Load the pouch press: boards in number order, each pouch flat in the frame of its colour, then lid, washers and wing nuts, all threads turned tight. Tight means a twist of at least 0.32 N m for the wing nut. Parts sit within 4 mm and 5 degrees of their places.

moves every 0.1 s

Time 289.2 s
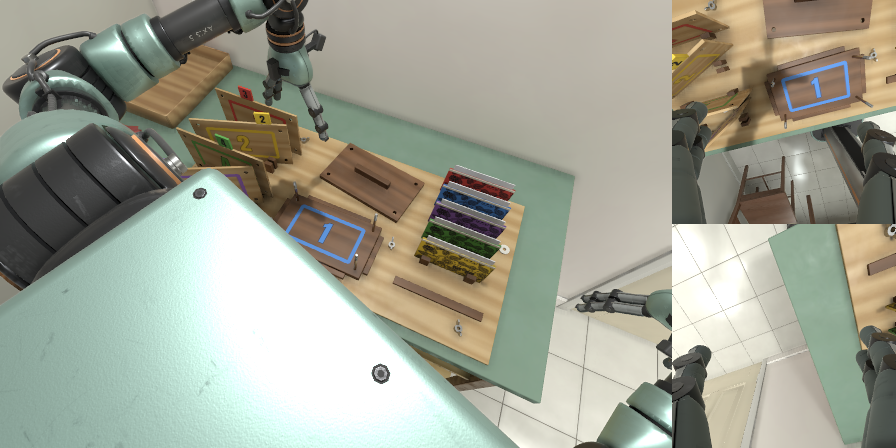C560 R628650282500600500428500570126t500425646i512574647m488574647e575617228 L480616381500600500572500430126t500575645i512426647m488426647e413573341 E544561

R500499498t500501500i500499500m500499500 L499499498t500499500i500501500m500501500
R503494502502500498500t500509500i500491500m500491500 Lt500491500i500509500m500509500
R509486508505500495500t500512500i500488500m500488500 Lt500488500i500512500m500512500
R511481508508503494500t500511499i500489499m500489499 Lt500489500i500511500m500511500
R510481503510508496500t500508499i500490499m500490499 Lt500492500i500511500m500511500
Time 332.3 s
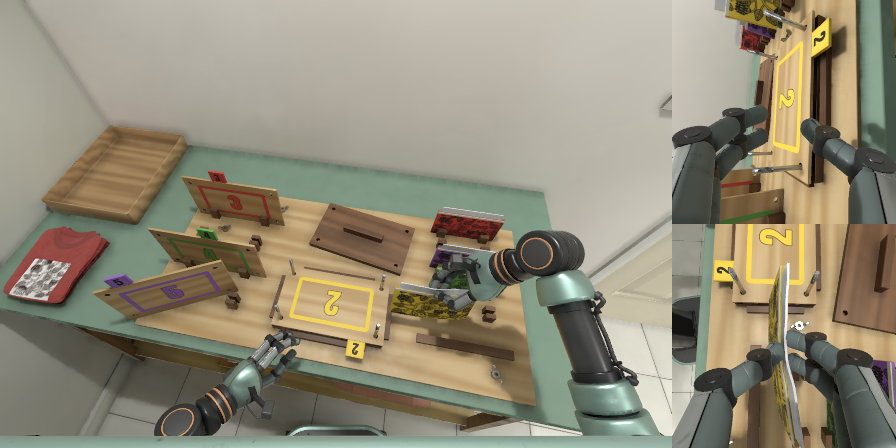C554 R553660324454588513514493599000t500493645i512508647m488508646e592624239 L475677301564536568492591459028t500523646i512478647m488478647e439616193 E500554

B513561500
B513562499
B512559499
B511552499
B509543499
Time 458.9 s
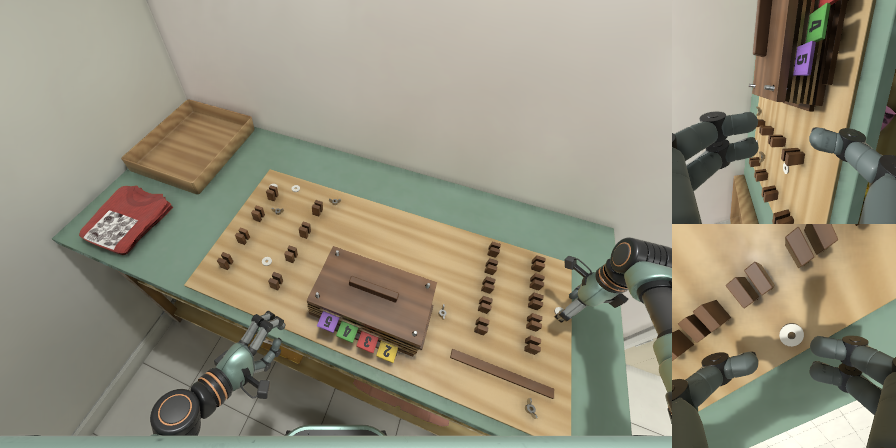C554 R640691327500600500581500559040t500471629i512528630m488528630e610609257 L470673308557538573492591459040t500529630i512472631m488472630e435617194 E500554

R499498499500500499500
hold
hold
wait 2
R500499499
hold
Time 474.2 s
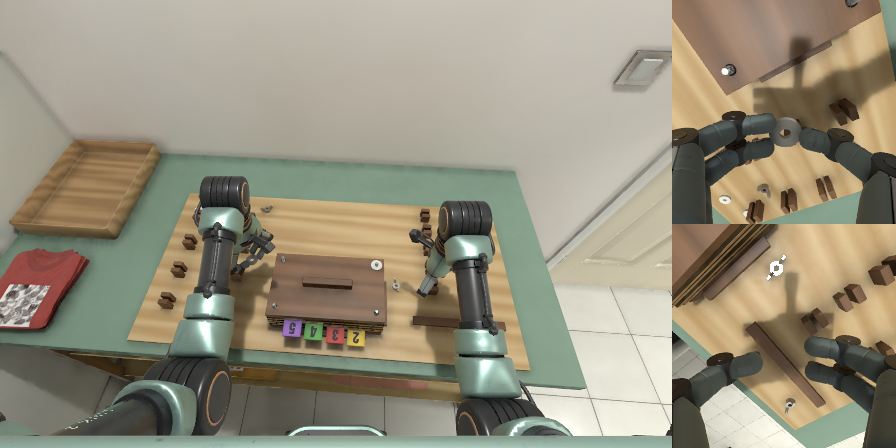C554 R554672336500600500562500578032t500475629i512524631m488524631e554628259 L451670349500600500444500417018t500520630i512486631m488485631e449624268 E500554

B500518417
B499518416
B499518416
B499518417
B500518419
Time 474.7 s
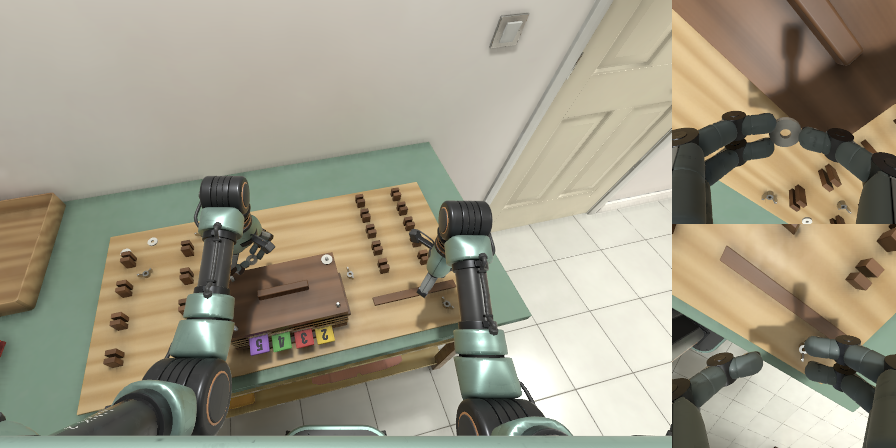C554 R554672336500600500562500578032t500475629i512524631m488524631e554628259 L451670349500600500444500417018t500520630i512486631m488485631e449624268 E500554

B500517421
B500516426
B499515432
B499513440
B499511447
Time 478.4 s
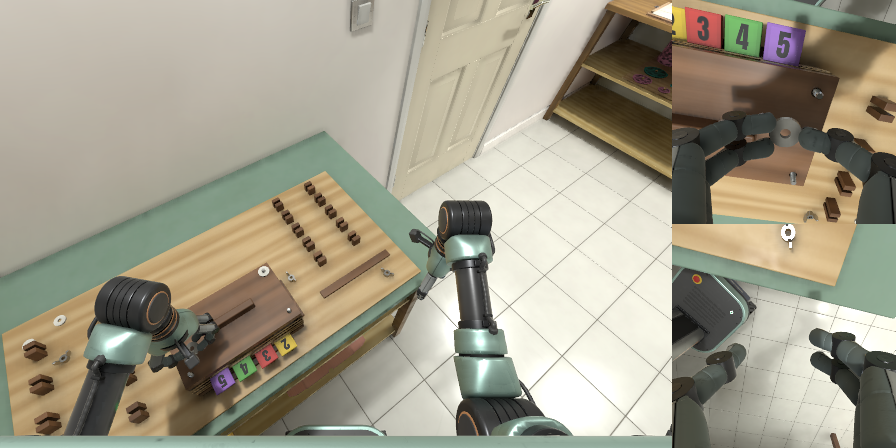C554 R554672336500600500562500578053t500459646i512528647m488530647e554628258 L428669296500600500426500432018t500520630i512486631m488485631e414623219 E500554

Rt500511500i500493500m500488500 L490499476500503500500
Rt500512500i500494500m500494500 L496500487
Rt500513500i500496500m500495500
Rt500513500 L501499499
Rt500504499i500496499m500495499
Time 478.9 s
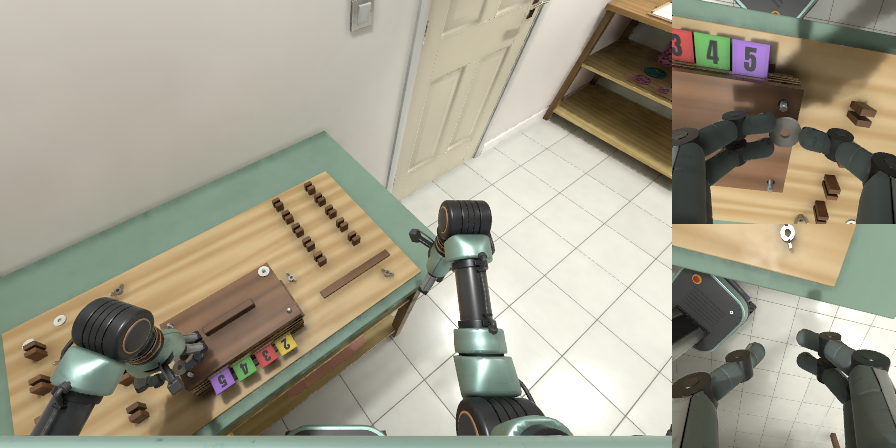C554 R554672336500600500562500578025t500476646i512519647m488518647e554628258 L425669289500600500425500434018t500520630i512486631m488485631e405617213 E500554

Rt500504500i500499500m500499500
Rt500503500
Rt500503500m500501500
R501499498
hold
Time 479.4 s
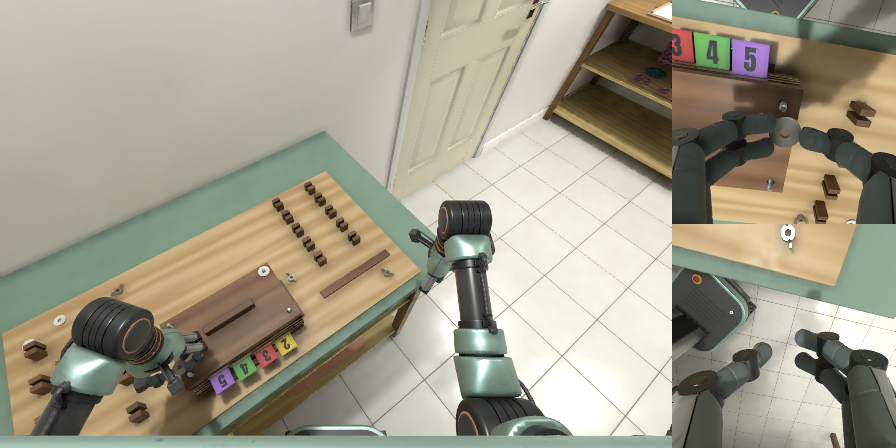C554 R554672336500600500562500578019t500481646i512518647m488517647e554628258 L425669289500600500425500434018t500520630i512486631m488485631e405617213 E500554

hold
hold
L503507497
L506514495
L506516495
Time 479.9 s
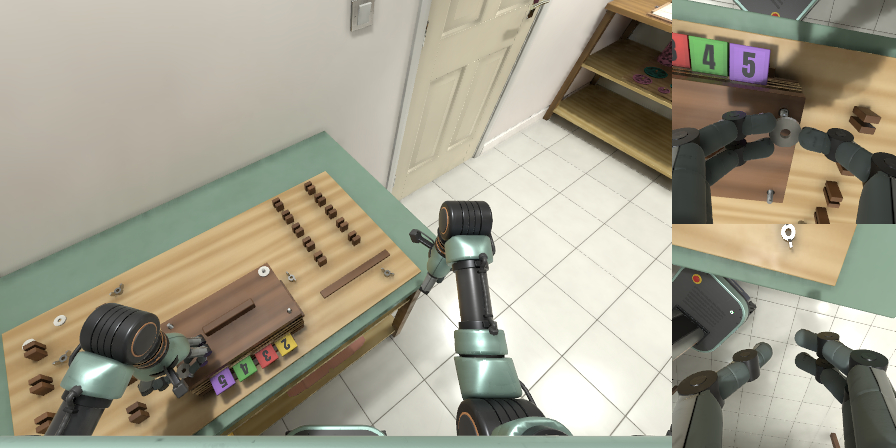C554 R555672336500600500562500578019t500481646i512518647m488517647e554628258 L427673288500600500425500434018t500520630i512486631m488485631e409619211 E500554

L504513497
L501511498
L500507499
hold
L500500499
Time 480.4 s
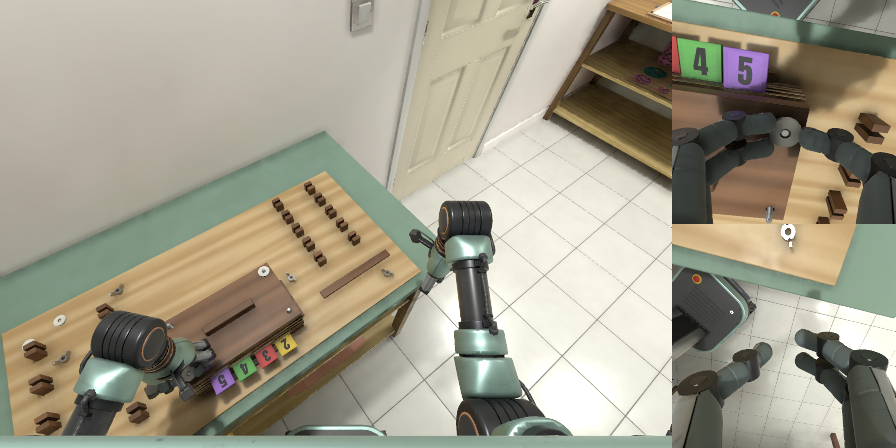C554 R555672336500600500562500578019t500481646i512518647m488517647e554628258 L427677288500600500425500434018t500520630i512486631m488485631e413620210 E500554

hold
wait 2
L500502500
L500504500
L501505499
L501505499
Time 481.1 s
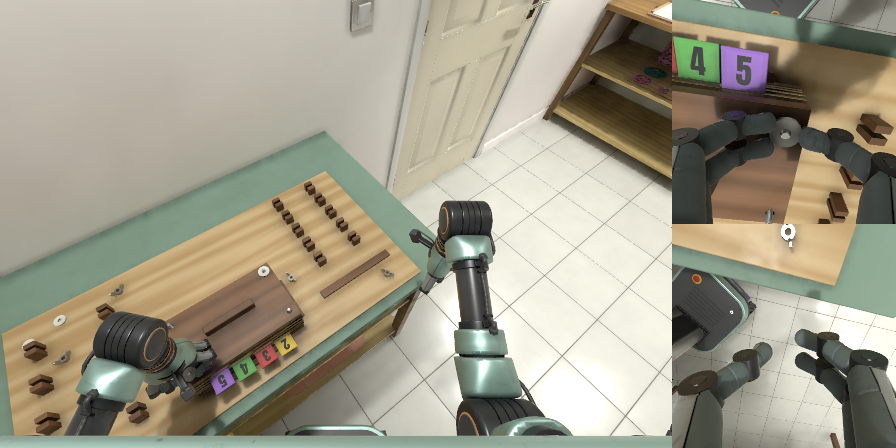C554 R555672336500600500562500578019t500481646i512518647m488517647e554628258 L427679288500600500425500434018t500520630i512486631m488485631e414620210 E500554

hold
hold
Li500505497
hold
R501498500501500500500 Lt500495497i500504498m500505497
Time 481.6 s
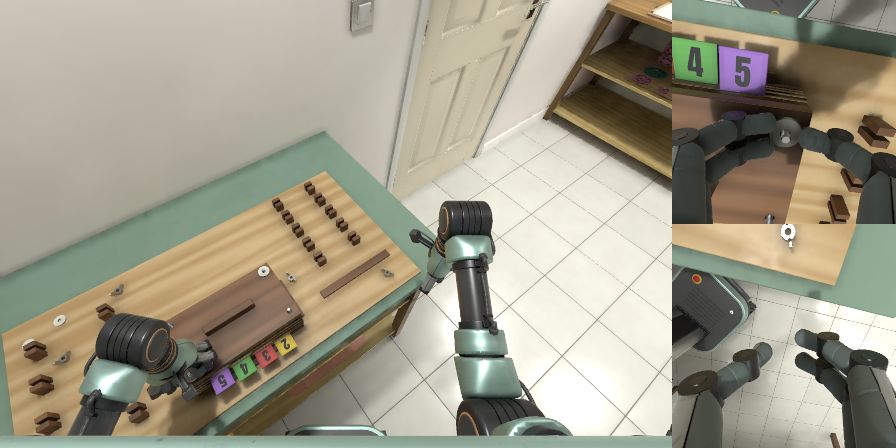C554 R555672336500600500562500578019t500481646i512518647m488517647e554628258 L427680288500600500425500434018t500520630i512486631m488485631e415620210 E500554

R501492502504499501500 Lt500498499i500501499m500502499
R502485504508498503500 Lt500501500i500499500m500499500
R502482505510498503500 Lt500502500i500497500m500497500
R502484505509499503500 Lt500504500i500496500m500496500
R502489503 Lt500507500i500490500m500491500
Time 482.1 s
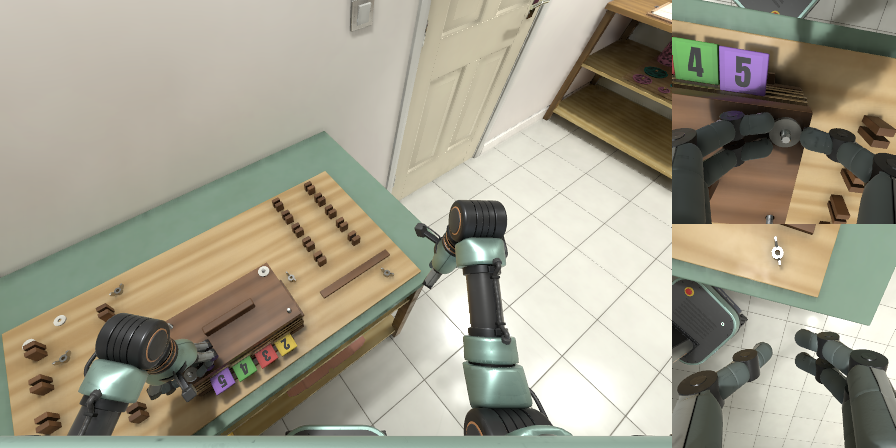C554 R555666339496599513561492579019t500481646i512518647m488517647e557629255 L427680288500600500425500434022t500522630i512484631m488483631e415620210 E500554

L500497499t500504500i500492500m500493500
L499488500t500501500
L495479500499500500500
L481479503497500499500t500503500i500496500m500496500
L466483506495499499500
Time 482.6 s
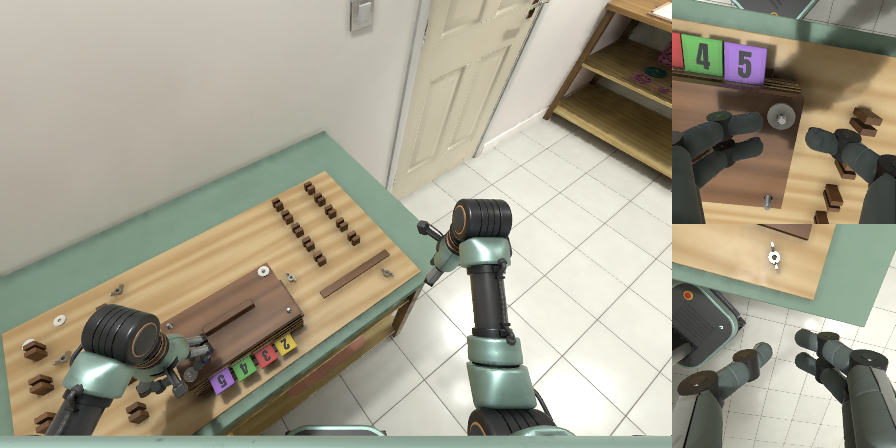C554 R555665339495599514561492579019t500481646i512518647m488517647e557629255 L424673289500600498425499434034t500526630i512475631m488475631e404617213 E500554

L454488510493498500500
L451491511493497500500
L451492510493495500500
L452491509494493500500
L451491509495492501500
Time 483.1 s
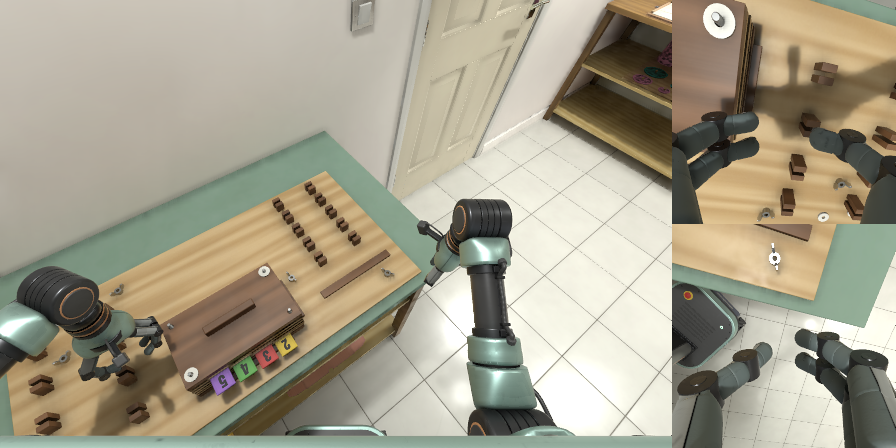C554 R555665339496599514561492579019t500481646i512518647m488517647e558629254 L399669294501599486430491429039t500529630i512473631m488473631e375596227 E500554

L452492509496491502500
L450492509497490502500
L451492509498488502500
L452492509499487502500
L452492509500486503500
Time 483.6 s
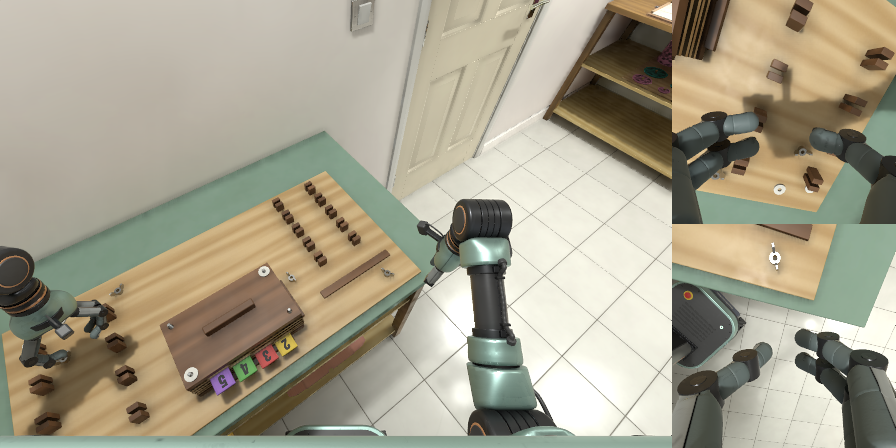C554 R555665339496599514561492579019t500481646i512518647m488517647e558629254 L372665300502598481446485417040t500529630i512473631m488473631e367581235 E500554

L452491508501485503500
L452491508502485503500
L453492508504485504500
L458493507505485504500
L468494505504488503500
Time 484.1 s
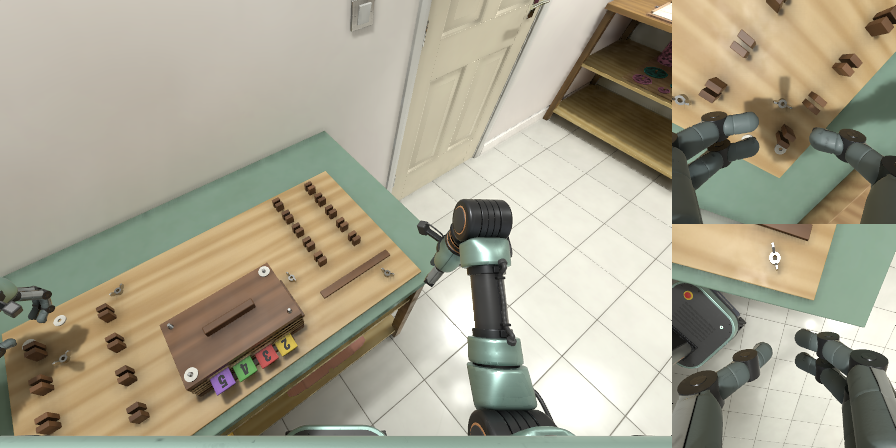C554 R556665339496599514561492579019t500481646i512518647m488517647e558629254 L348661305502599486471487405040t500529630i512473631m488473631e365577240 E500554

L477495503503492502500
L490497501502496501500
hold
L501498499
hold
hold
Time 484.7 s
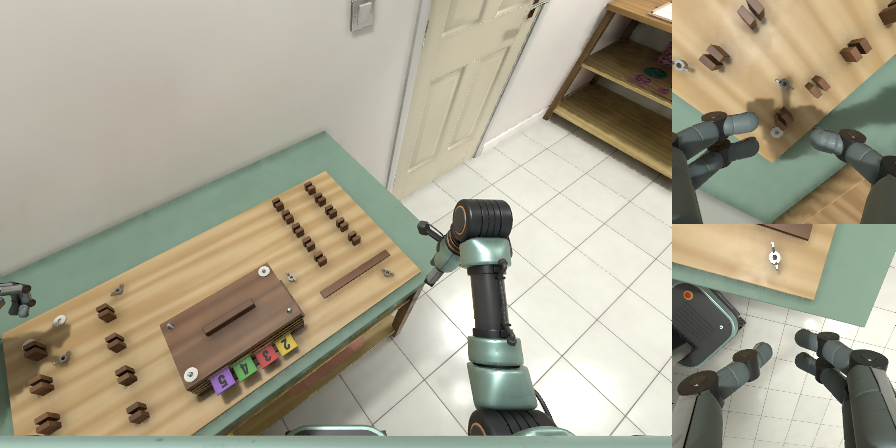C554 R556665339496599514561492579019t500481646i512518647m488517647e558629254 L341660306501599489479489403040t500529630i512473631m488473631e365577241 E500554

hold
R501500500
L502498498
hold
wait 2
R501501499 L502501498
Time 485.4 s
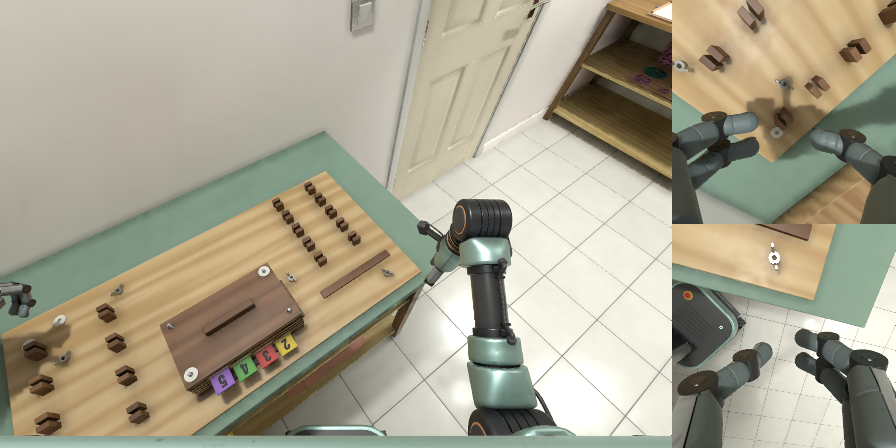C554 R556665339496599514561492579019t500481646i512518647m488517647e558629255 L341660306501599489479489403040t500529630i512473631m488473631e365576241 E500554

R501506499e501507500 L502506498e500508500
R501514499e501516500 L501513499e500516500
R501522499e500522500 L501520499e501524500
R501526500e500523499 L501526499e503530501
R501526499e500522499 L501525499e503529500
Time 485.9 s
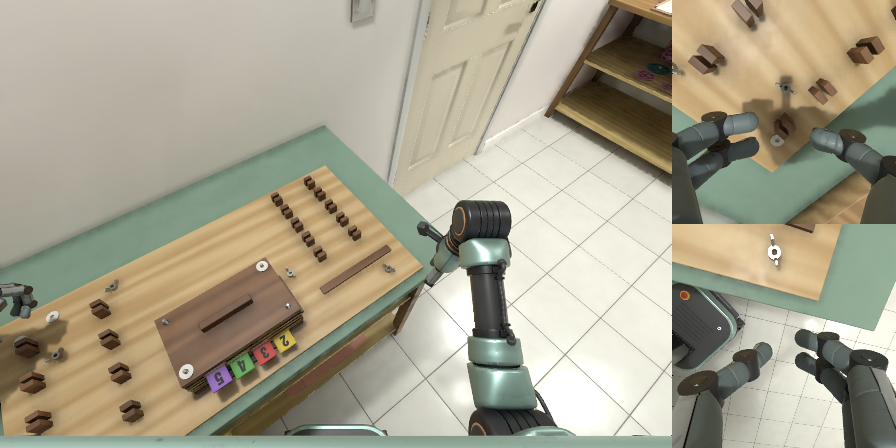C554 R556666339496599514561492579019t500481646i512518647m488517647e558629254 L341662306501599489479489403040t500529630i512473631m488473631e365578241 E500554

R501521499e500521499 L501520499e501524500
R501521499e500521500 L501520499e501523500
R501519499e500521500 L501519499e500522500
R501520499e500522500 L501519499e500522500
R501520499e500521500 L501519499e500521500
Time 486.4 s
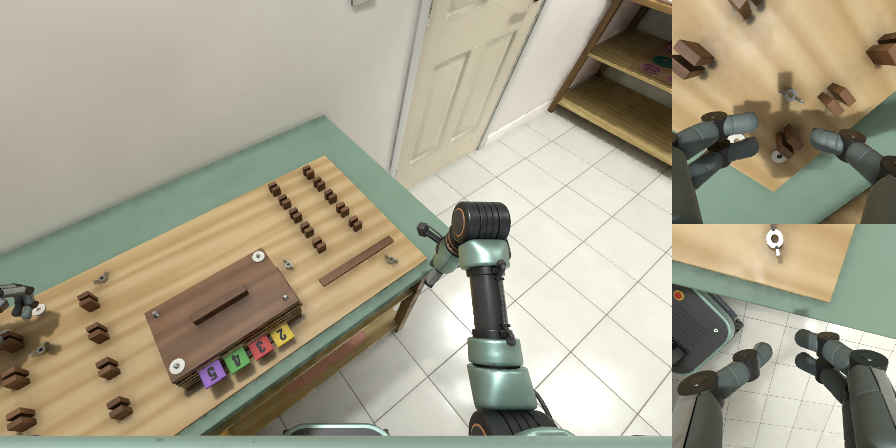C554 R556667339496599514561492579019t500481646i512518647m488517647e558629254 L341662306501599489479489403040t500529630i512473631m488473631e365578241 E500554

R501520499e500521500 L501519499e500522500
R501517499e500522501 L501517499e499518500
R501509499e500517502 L501509499e497509500
hold
hold
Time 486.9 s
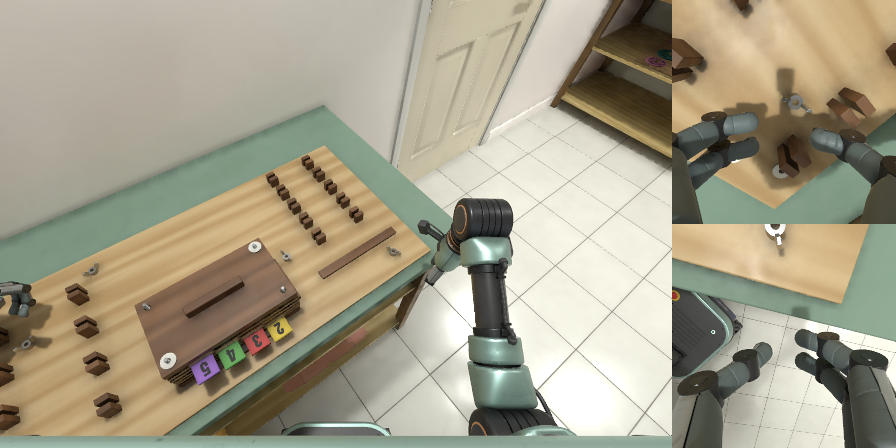C554 R556664339496599514561492579019t500481646i512518647m488517647e558629255 L341660306501599489479489403040t500529630i512473631m488473631e365576240 E500554

hold
L501499498
hold
L496499500501498501500
L488499501502494502500
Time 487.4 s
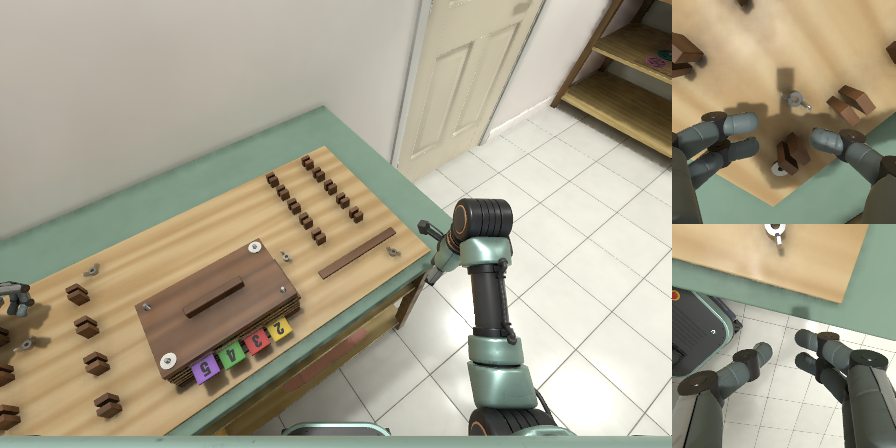C554 R556665339496599514561492579019t500481646i512518647m488517647e558629255 L340660306500599490481490402040t500529630i512473631m488473631e365576241 E500554

L480499502503489502500
L475499503504486502500
L473500503504485502500
L474501502504485502500
L475502500504485501500
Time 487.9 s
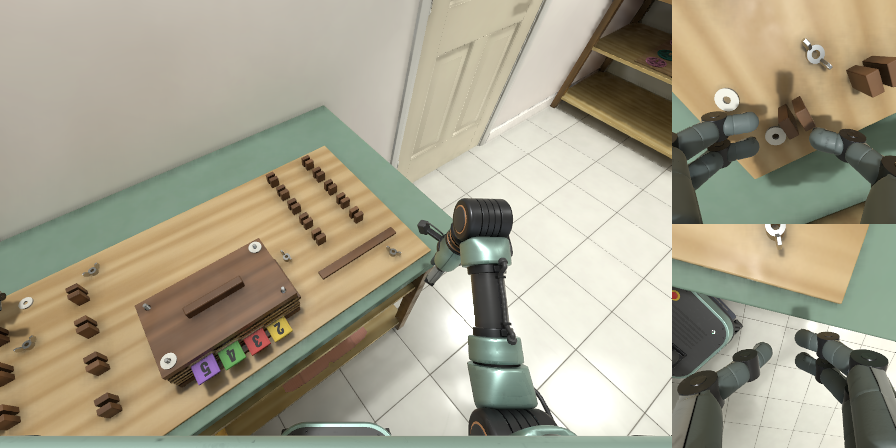C554 R556665339496599514561492579019t500481646i512518647m488517647e558629255 L326661308500600496507496400040t500529630i512473631m488473631e366580244 E500554

L477503498503485501500
R501500499 L481504497503486501500
L486505496502487500500
L491503497501491500500
hold
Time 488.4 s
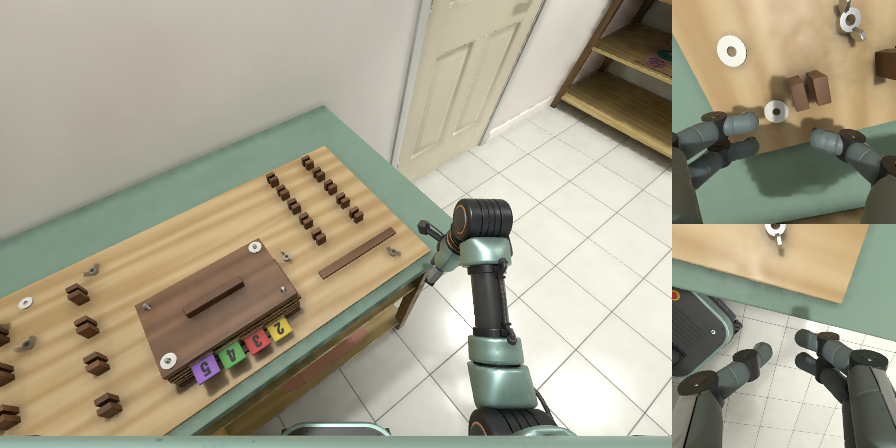C554 R556665339496599514561492579019t500481646i512518647m488517647e558629255 L318663307500600500528500404040t500529630i512473631m488473631e369584249 E500554

hold
hold
L501507499501497501500
L501516499501493501500
L502522499
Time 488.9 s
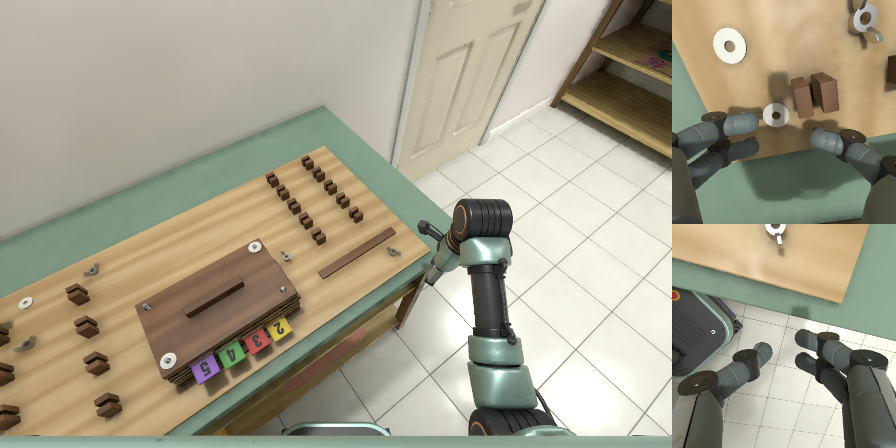C554 R556665339496599514561492579019t500481646i512518647m488517647e558629255 L318668307500600500534500406040t500529630i512473631m488473631e370586250 E500554

L501522500
L501517500
L502510499
L501504499
L501501498
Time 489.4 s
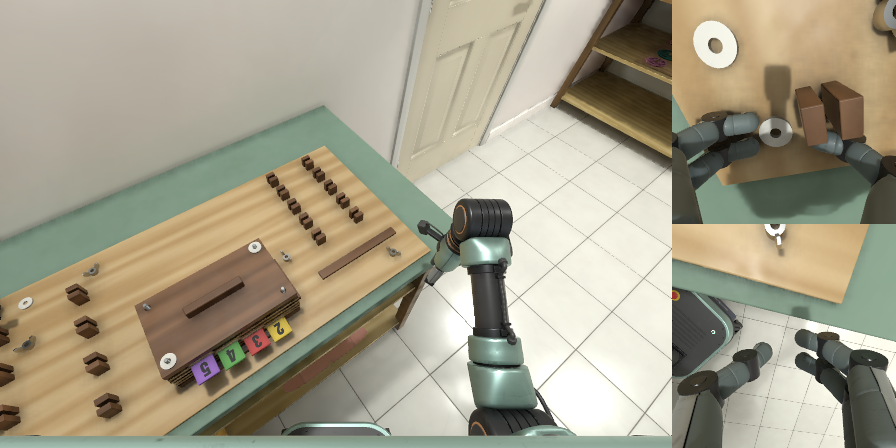C554 R556665339496599514561492579019t500481646i512518647m488517647e558629255 L318675308499600500534501406039t500529630i512473631m488473631e373591255 E500554

Li500499500m500499500
Lt500493500i500504500m500505500
Li500505500
Lt500495500i500505500m500505500
Lt500498500i500505500m500505500
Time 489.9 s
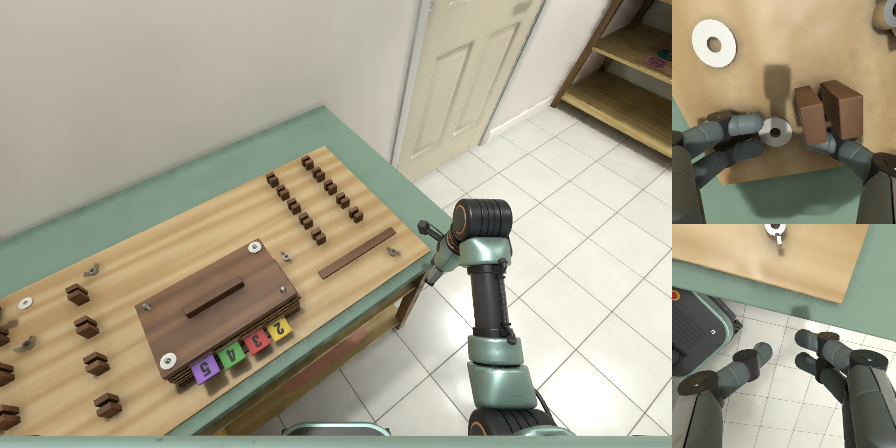C554 R556665339496599514561492579019t500481646i512518647m488517647e558629255 L318675307499600500534501406029t500523630i512477631m488477631e373591255 E500554

Lt500499500i500505500m500505500
Lt500498500i500505500m500505500
Lt500497500i500505500m500505500
Lt500497500i500505500m500505500
Lt500496500i500505500m500505500
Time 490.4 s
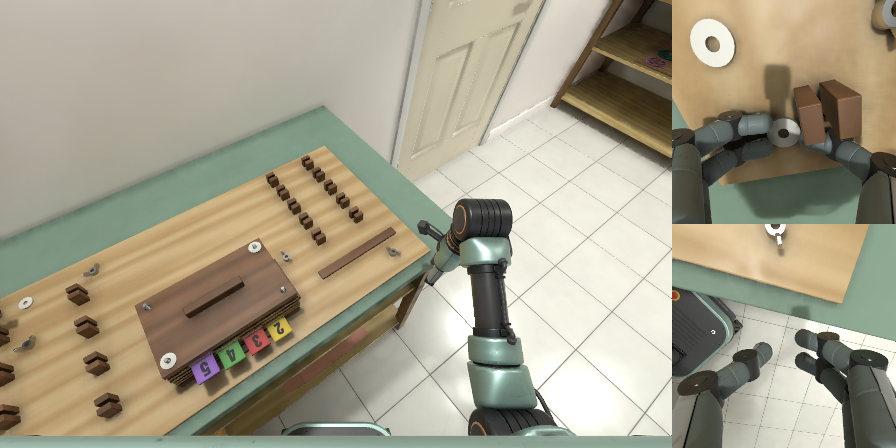C554 R556665339496599514561492579019t500481646i512518647m488517647e558629255 L318675307499600500534500406020t500521630i512484631m488484631e373591255 E500554

Lt500496500i500505500m500505500
Lt500499499i500501499m500501499
Lt500497498i500503498m500503498
Lt500494496i500505496m500505496
Li500505497m500505497
Lt500493497i500506497m500506497
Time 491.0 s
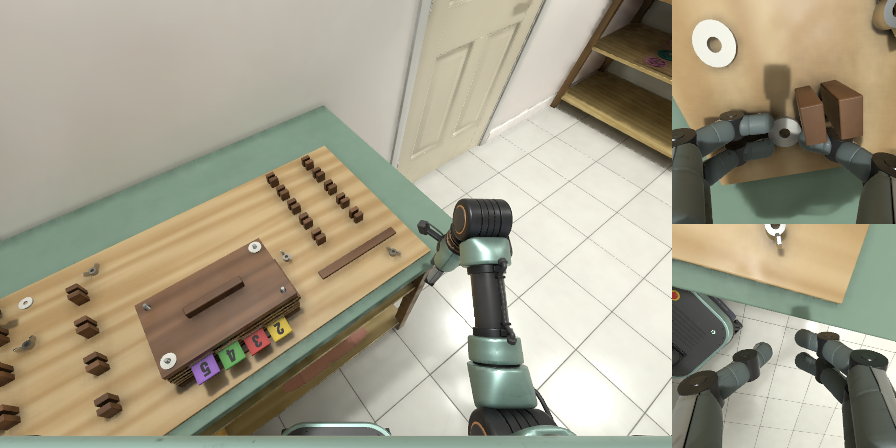C554 R556665339496599514561492579019t500481646i512518647m488517647e558629255 L318675307499600500534500406018t500520629i512484631m488485631e373591255 E500554

hold
hold
R501490500502499501500 L501493499500499500500
R501480502504499501500 L501486499
R502472503506498502500 L503475501500501500500
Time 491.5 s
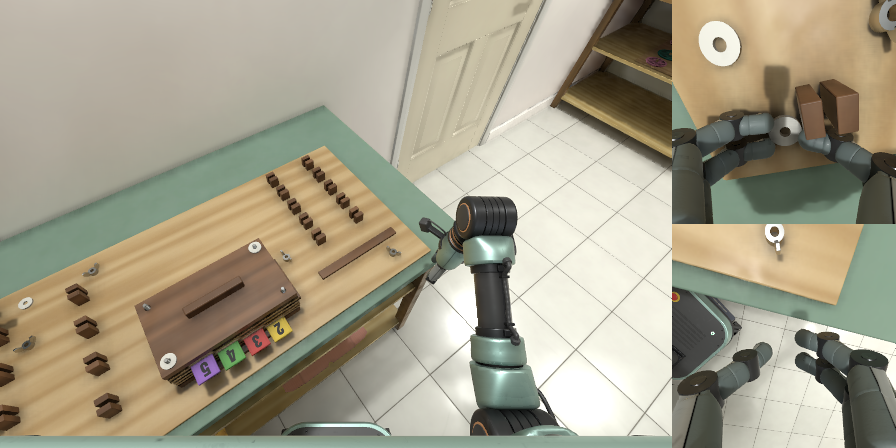C554 R556661340495599516560490579019t500481646i512518647m488517647e559629255 L318673307499600500535500406018t500520630i512484631m488486630e372590254 E500554

R502468504507498502500 L509467504500504500500
R502471503506498502500 L523468512500510499500
R502478503504499502500 L537473520499515497500i500508497m500501500
R502488501 L545478523498518497500
L548479521499519497500
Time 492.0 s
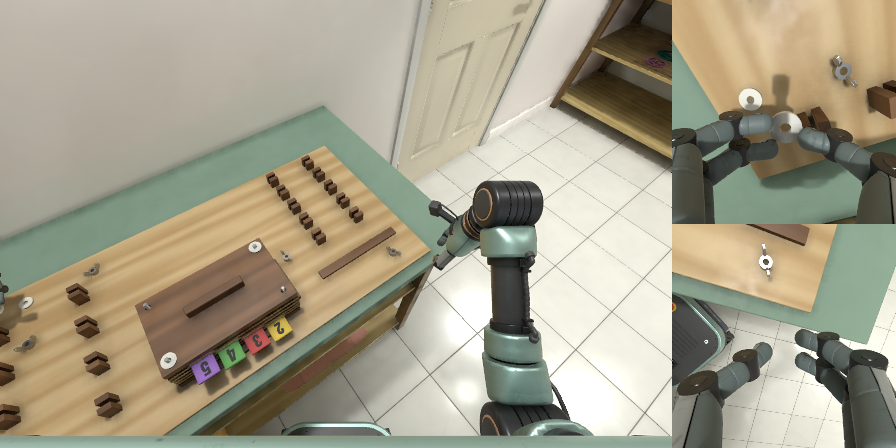C554 R556649342491597524558485580019t500481646i512518647m488517647e562628257 L331659315502600498515498401017t500519630i512484631m488488629e368584248 E500554

R501500500501500500500 L549482517499518497500
L550483513499518498500
R500499498 L552485509500518498500
L554486506500518498500
L554487504500517499500
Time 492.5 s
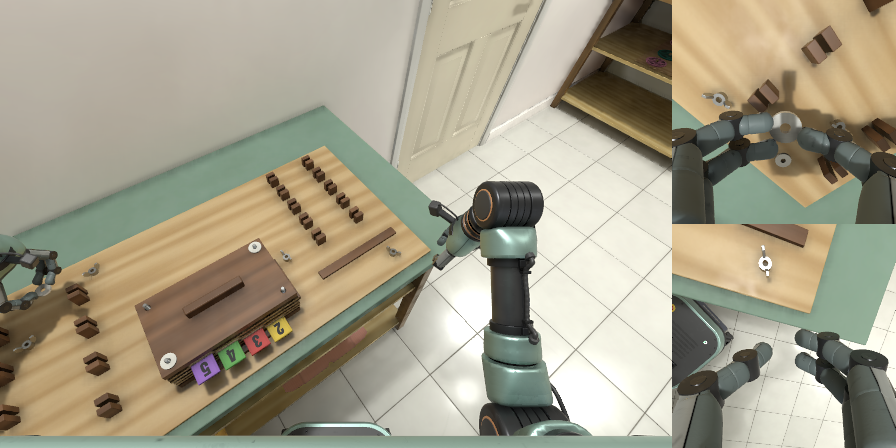C554 R556649342491596525558484580019t500481646i512518647m488517647e562629256 L358651322504600496482497402016t500519630i512484632m488488630e368584246 E500554

L553488501500517499500i500509495m500501500
L553488498500517499500
L554489495501518500500
L555489491502518500500
L553490488502517500500
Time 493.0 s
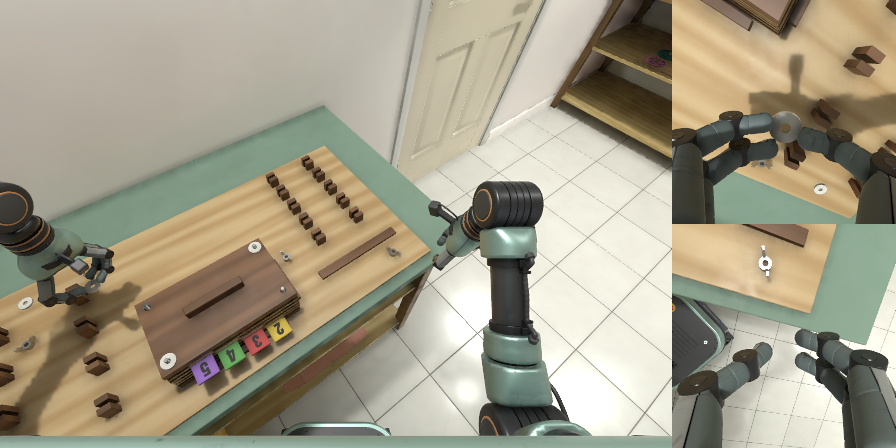C554 R556649342491596525558484580019t500481646i512518647m488517647e562629256 L386645321502600497452498413016t500519630i512484631m488488630e371590244 E500554

L551490485502516501500
L546491484503515501500
L536492486503512501500
L526494489502509500500
L513496494
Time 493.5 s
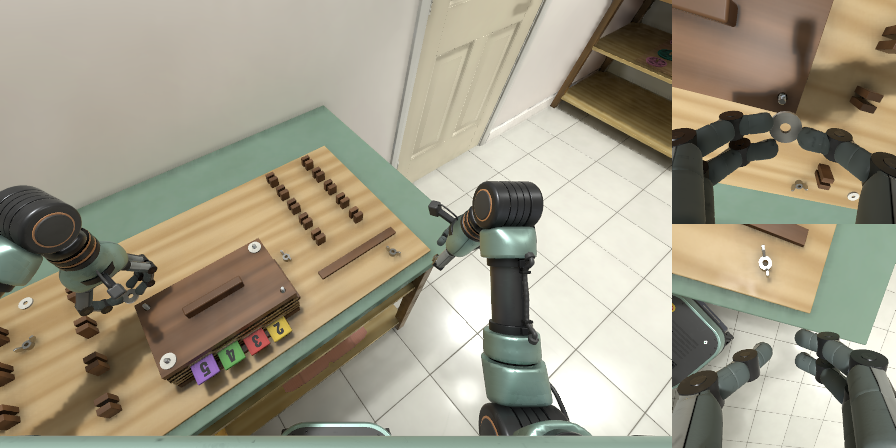C554 R556649342491596525558484580019t500481646i512518647m488517647e562629256 L407641314500600501432501427016t500519630i512484631m488488630e376599242 E500554

L504498497500502500500
hold
Lm500500501
hold
hold
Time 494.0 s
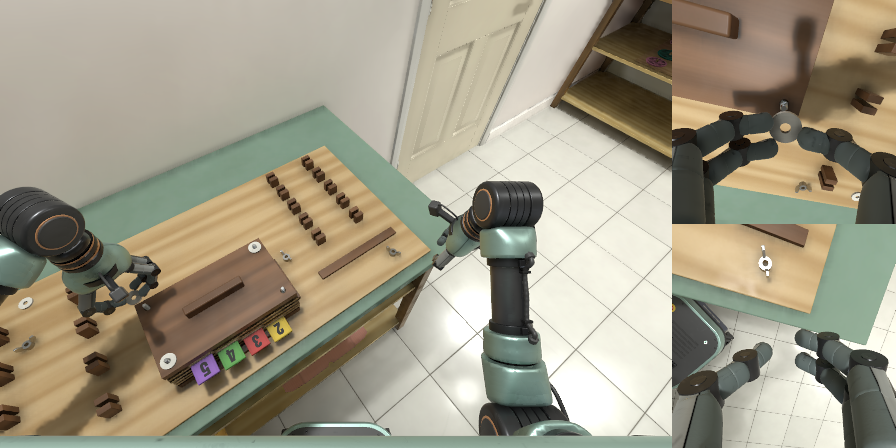C554 R556649342491596525558484580019t500481646i512518647m488517647e562629256 L408641314500600501430501428017t500519630i512484631m488488631e377599242 E500554

L502507498m500503498
L504515498
L504517498
L502513498
L500510498
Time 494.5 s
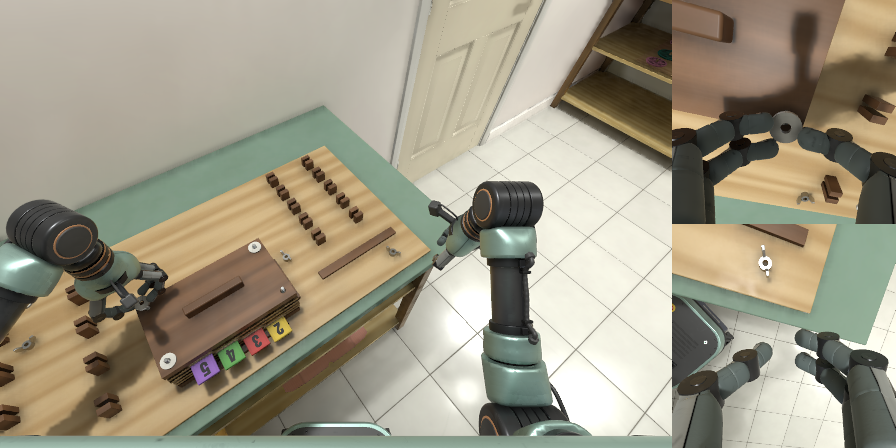C554 R556649342491596525558484580019t500481646i512518647m488517647e562629256 L409647313500600501431501428016t500519630i512484631m488489630e382605240 E500554

L500507499
L501503500
hold
hold
hold
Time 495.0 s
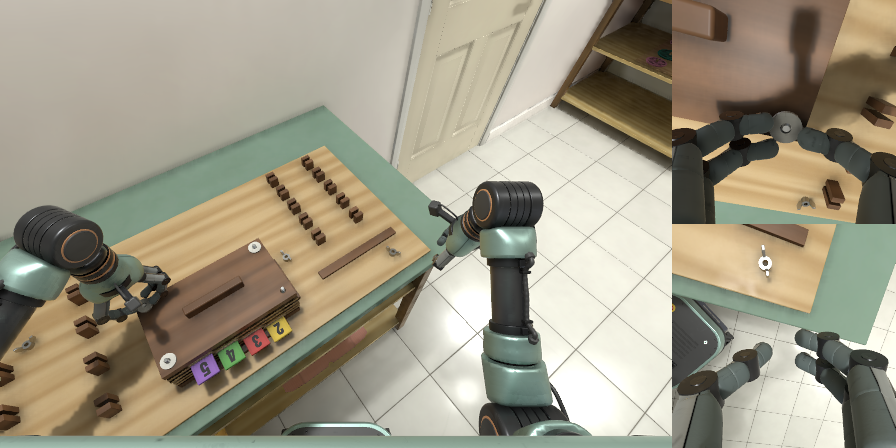C554 R556649342491596525558484580019t500481646i512518647m488517647e562629256 L409650314500600501431501428016t500519630i512484631m488489630e383607239 E500554

R501499499 L500501498
L500504498i500509494
L500505499
L501504499
L501502499
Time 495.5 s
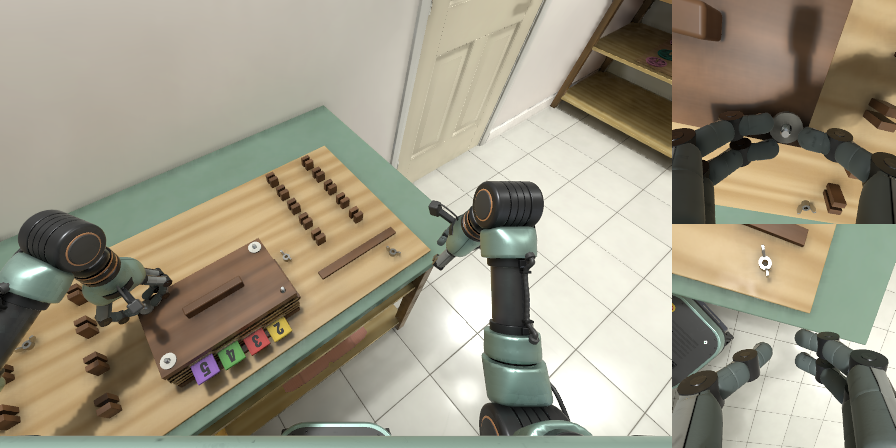C554 R556649342491596525558484580019t500481646i512518647m488517647e562629256 L409652313500600501431501428016t500520630i512484630m488489630e384608239 E500554

hold
hold
Lt500495497i500507496m500501499
Lt500498499i500502499m500501500
Lt500501500i500499500m500499500
Lt500502500i500498500m500498500
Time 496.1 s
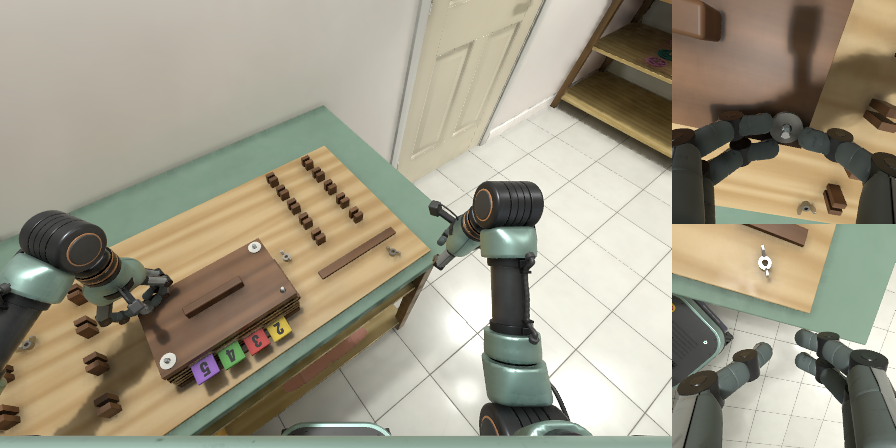C554 R556649342491596525558484580019t500481646i512518647m488517647e562629256 L409652313500600501431501428017t500520630i512484630m488489630e385608239 E500554

Lt500504500i500496500m500496500
Lt500507500i500492500m500488500
Lt500504500m500489501
hold
hold
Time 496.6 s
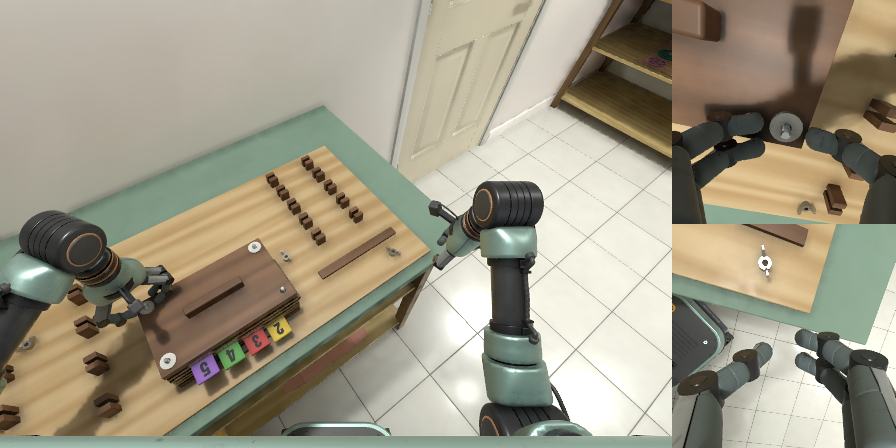C554 R556649342491596525558484580019t500481646i512518647m488517647e562629256 L409652313500600501431501428033t500526630i512476630m488477631e385608239 E500554

hold
Lt500499500
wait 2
L500498499
L500496499
L499487499500499500500
L495480500500497500500t500504500i500496500m500495500
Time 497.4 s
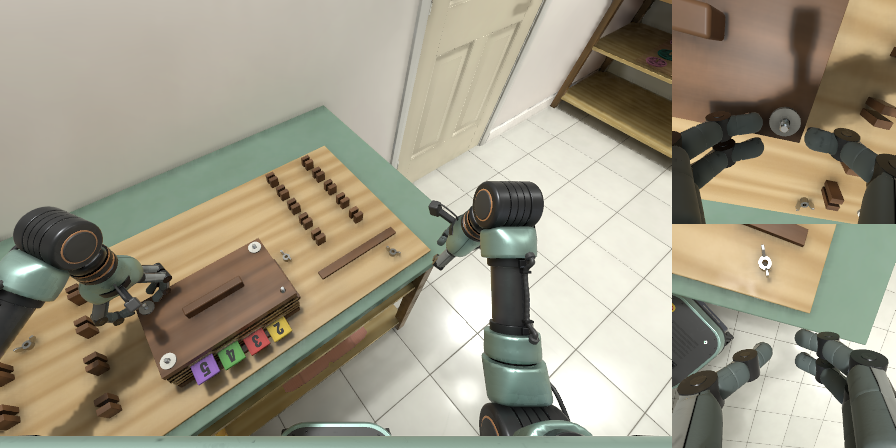C554 R556649342491596525558484580019t500481646i512518647m488517647e562629256 L408649313500600501431501427032t500525630i512475630m488476631e383606239 E500554

L481485502500492500500
L466496503500486500500
L457505503500482500500
L456508504500481499500t500501500
L457509504500481499500
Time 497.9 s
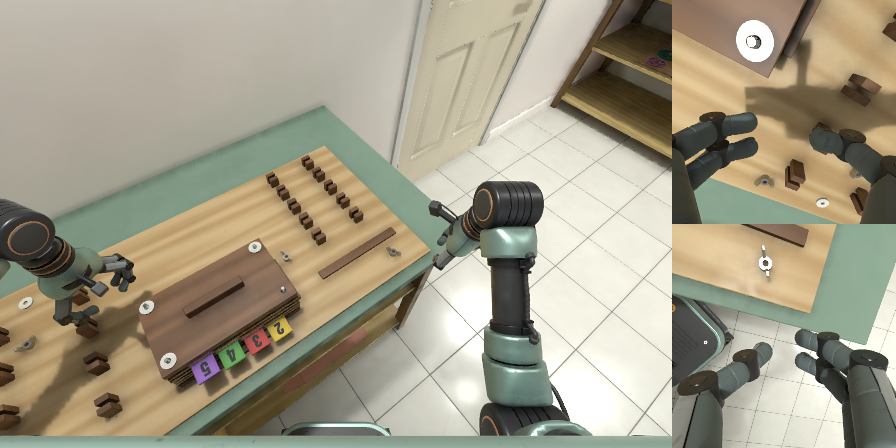C554 R556649342491596525558484580019t500481646i512518647m488517647e562629257 L390649316500600500454501411041t500529630i512472630m488472631e368585239 E500554

L456509504500481500500
L456509504500481501500
L456509504500481501500
L456509504500481500500
L457510503500482500500
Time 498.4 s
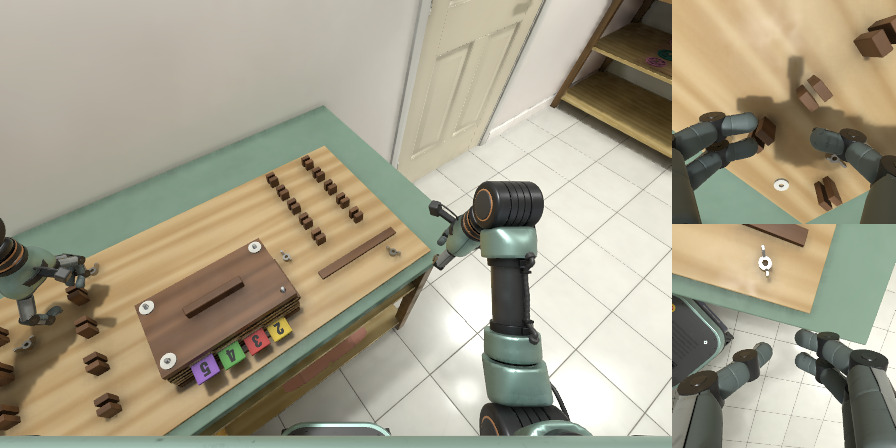C554 R556649342491596525558484580019t500481646i512518647m488517647e562629256 L366655318501600500487500401041t500529630i512472630m488472631e365579240 E500554

L458509503500482500500
L457509504500481501500
L456509504500481501500
L456510504501481501500
L457509504500482501500
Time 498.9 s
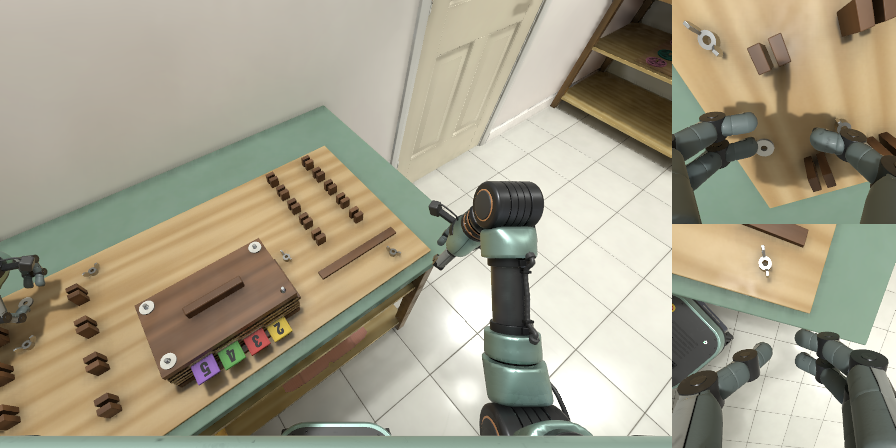C554 R556649342491596525558484580019t500481646i512518647m488517647e562629256 L342660321501600500521500402041t500529630i512472630m488472631e369587246 E500554

L459508504500483501500
L467506503500486501500
L477505502500490501500
L488502501500494501500
hold
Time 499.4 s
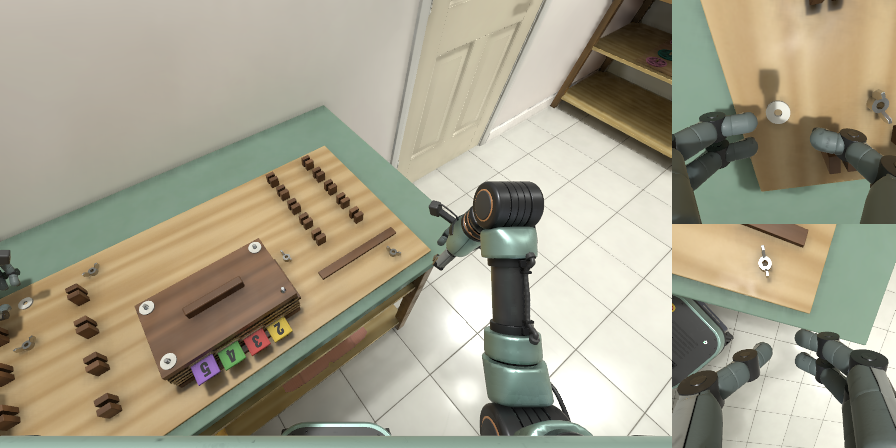C554 R556649342491596525558484580019t500481646i512518647m488517647e562629256 L329664322501600500540499408041t500529630i512472630m488472631e374591258 E500554

hold
hold
L501507498501497501500
L501517497501495501500
L501522498500496501500
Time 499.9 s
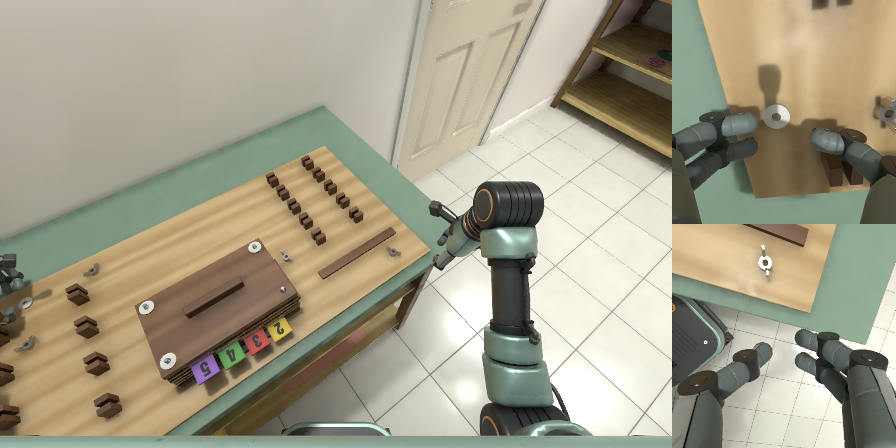C554 R556649342491596525558484580019t500481646i512518647m488517647e562629256 L329669322500600500544500410041t500529630i512472630m488472631e375592258 E500554

L501521499
L502516500
L501509499
L501503498
L501500498
